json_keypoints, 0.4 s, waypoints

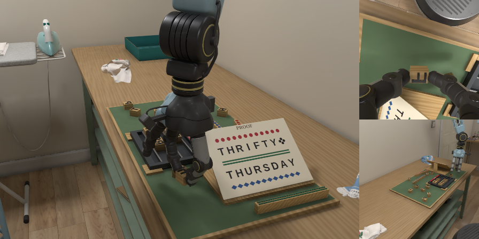R 465 -2 84, -2 3 -100, -56 83 4, 26, tips 0 -26 176, 30 105 171, 0 23 178, -30 105 171. Camera 452 -630 484, 0 91 -41, 100 0 1
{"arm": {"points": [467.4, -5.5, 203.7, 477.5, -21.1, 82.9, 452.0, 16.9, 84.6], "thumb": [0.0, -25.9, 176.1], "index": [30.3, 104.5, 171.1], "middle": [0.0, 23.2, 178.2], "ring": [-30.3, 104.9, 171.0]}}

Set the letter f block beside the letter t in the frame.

{"arm": {"points": [462.8, 72.0, 208.1, 461.0, 61.5, 87.6, 465.3, 92.8, 88.9], "thumb": [0.0, -21.1, 174.9], "index": [30.3, 102.5, 171.9], "middle": [0.0, 15.8, 176.2], "ring": [-30.3, 103.0, 172.1]}}
